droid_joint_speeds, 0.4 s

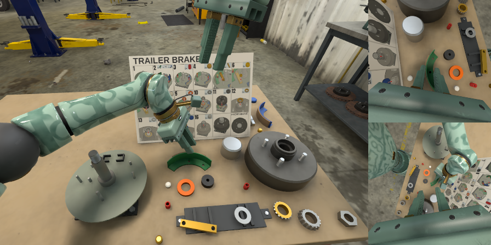R joints 133 34 -92 86 -94 122 -98, 478 -133 1171, -11 23 -97, 91 41 -1, 29. L joints 92 2 -88 63 -98 86 -88, 513 -107 892, -24 -43 -87, -87 49 -1, 22. Torso joints 257. Base. Head -12 42. Camera 183 -17 1298, 73 -15 -67, -21 -98 0

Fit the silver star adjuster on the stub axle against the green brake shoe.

[0.00, 0.00, 0.00, 0.00, 0.00, 0.00, 0.00, 0.74, -0.04, -0.07, 0.00, -0.08, 0.00, -0.04, 0.02, 0.80, 0.000, 0.000, 0.000, 0.000, 0.00, 0.00]
